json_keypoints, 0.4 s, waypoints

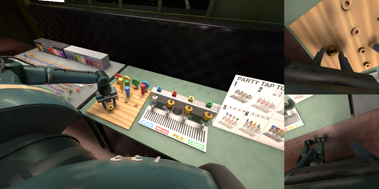R 309 -368 384, 0 0 -100, 0 -100 0, 110. L 373 440 47, 0 0 -100, 82 -57 0, 47. Base. Head 32 45. Camera 98 43 586, 60 37 -71, 52 -85 0
{"right": {"points": [309.2, -367.9, 503.9, 309.2, -303.0, 383.9, 309.3, -433.0, 384.0]}, "left": {"points": [372.8, 440.2, 166.8, 400.1, 421.3, 46.7, 345.4, 459.5, 46.8]}, "base": [0.0, 0.0, 0.000], "head": [0.551, 0.786]}

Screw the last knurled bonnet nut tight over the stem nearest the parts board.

{"right": {"points": [309.0, -368.0, 503.9, 309.0, -303.0, 383.9, 309.0, -433.0, 383.9]}, "left": {"points": [373.0, 440.1, 148.1, 400.3, 421.1, 28.0, 345.7, 459.4, 28.1]}, "head": [0.550, 0.786]}
